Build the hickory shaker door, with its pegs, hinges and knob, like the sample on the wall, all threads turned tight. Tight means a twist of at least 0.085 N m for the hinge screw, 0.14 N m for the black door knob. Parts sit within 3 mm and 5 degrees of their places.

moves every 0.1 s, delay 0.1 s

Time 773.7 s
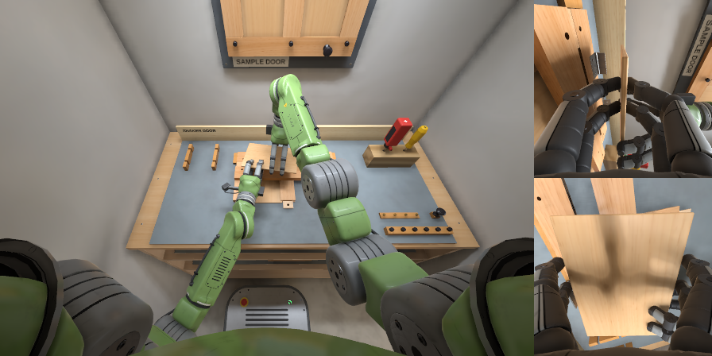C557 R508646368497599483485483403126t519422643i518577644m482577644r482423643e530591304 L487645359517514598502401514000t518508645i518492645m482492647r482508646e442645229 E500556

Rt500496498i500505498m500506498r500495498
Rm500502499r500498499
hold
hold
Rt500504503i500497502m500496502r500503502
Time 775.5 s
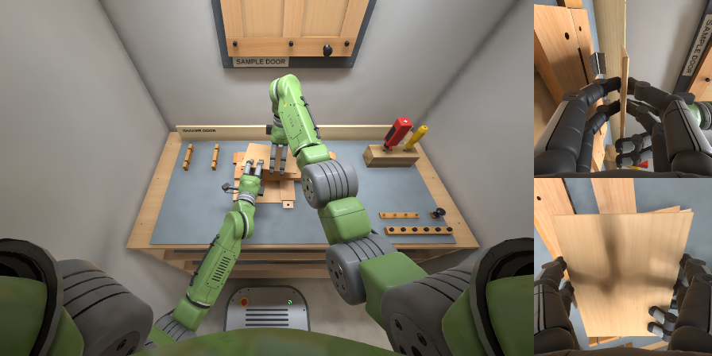C557 R508646368497599483485483403126t519425645i518576645m482576645r482424645e530591304 L487645359517514598503401514001t518509646i518492646m482491647r482508647e442645229 E500556

Rt500515504i500476506m500474506r500525506 Lt500501500i500499500m500499500r500501500
Ri500477506m500475506 Lt500502500i500499500m500499500r500502500
Rt500524506i500465507m500463507r500537507 Lt500506500i500495500m500494500r500507500
Rt500526506i500462507m500460507r500540507 Lt500510500i500488500m500488499r500511500
Rt500522506i500466507m500465507r500536507 Li500490500m500490499
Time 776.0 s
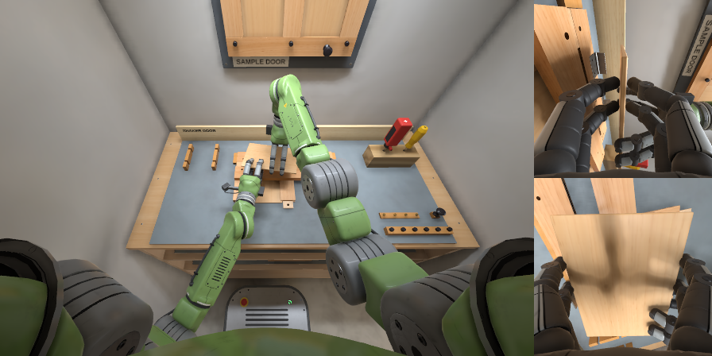C557 R508647368497599483485483403126t519424645i518576645m482575645r482424645e530591304 L487644359517514598502401514011t518514646i518487646m482486647r482513647e442645229 E500556

Rt500520505i500470507m500468507r500532507 Lm500494500
Rt500519505i500472507m500470507r500530507
Rt500518505i500474507m500472507r500529507
Rt500517505m500473507r500527507 L500499497t500503501i500497501m500498500r500503500
Ri500475506 L498498487
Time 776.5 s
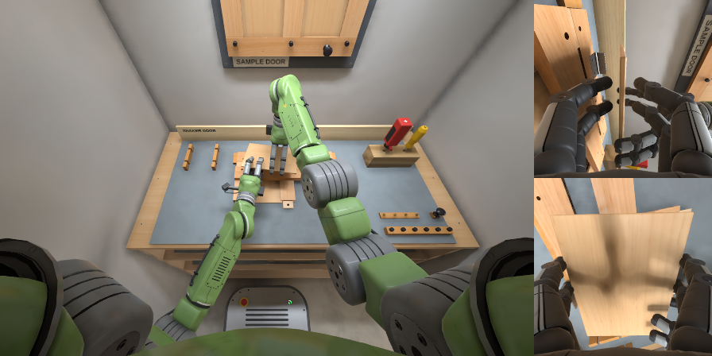C557 R508647368497599483485483403126t519424645i518576645m482576645r482424645e530591304 L487645359517514598502401514026t518521646i518479646m482478647r482521647e442645229 E500556

Rt500516504i500476506m500474506 L496496477t500503501m500497500r500503500
Rt500521505i500469507m500467507r500533507 L493495475498497498500t500507500i500493500m500493500r500507500
Rt500519505i500471507m500469507r500531507 L490495478496494496500t500512500i500488500m500488500r500512500
Rt500518505i500473507m500471507r500529507 L489496487493491494500t500516500i500484500m500484500r500516500
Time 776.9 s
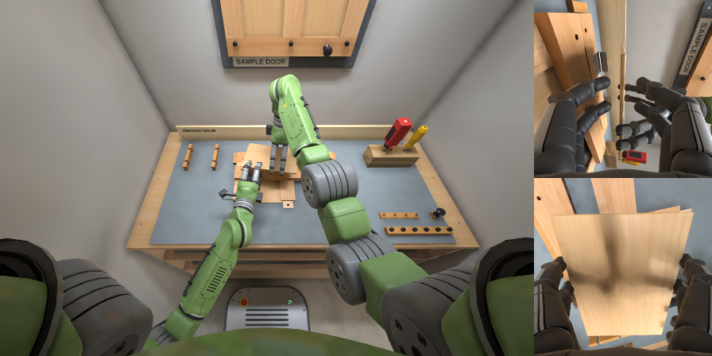C557 R508646368497599483485483403126t519425645i518576645m482576645r482424645e530591304 L485643351515515598501401515034t518525647i518475647m482475647r482525647e438643223 E500556

Rt500517505i500474507m500472507r500528507 L489497497491489492500t500517500i500483500m500483500r500517500
Rt500516504i500475506m500473506r500527506 L490497501490488491500
R501499499i500476506m500474506 L489498502489488491500
Rt500524506i500464507m500462507r500538507 L489498501489488492500
